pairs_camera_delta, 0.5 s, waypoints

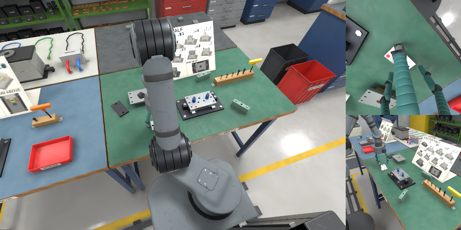R -69 39 835, 0 56 83, 19 81 -55, 99. Base. Camera 748, 0 -57 -82

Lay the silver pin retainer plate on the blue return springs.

position x=+4 y=+17 z=+21 rotation rx=+0.0 ry=-0.1 rz=+0.1
